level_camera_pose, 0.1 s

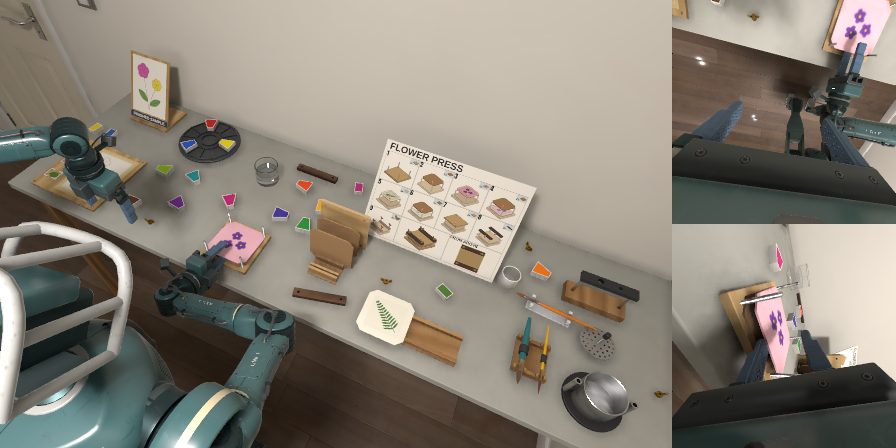R -281 989 670, 41 26 87, 11 -97 23, 47. L -487 756 629, 0 100 0, 91 0 -42, 110. Base. Camera 1046, 3 78 62, 100 -4 0
R430747418541526587511403523047 L378689407500600500591500458110 B500500500

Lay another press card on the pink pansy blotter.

R430747417
